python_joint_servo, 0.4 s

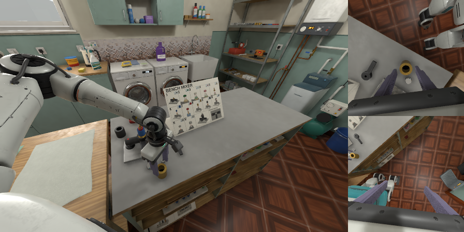R joints 10 132 23 108 -38 102 -150, 290 -332 431, 0 0 -100, 0 -100 0, 128. L joints 107 44 -123 121 -89 66 157, 374 186 76, 0 0 -100, -99 11 0, 63. Torso joints 371. Base. Head 22 38. Camera 150 33 553, 73 30 -61, 38 -93 0
right.servo_j([0.167, 2.308, 0.409, 1.889, -0.666, 1.785, -2.621])
right.gripper.move(0.128)
left.servo_j([1.875, 0.762, -2.144, 2.112, -1.558, 1.156, 2.745])
left.gripper.move(0.063)
torso.move(0.371)
base.move(0.000, 0.000, 0.000)
head.move(0.389, 0.662)

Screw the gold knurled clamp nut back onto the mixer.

right.servo_j([0.167, 2.308, 0.409, 1.887, -0.666, 1.787, -2.621])
left.servo_j([1.862, 0.743, -2.174, 2.100, -1.578, 1.123, 2.751])
head.move(0.387, 0.662)
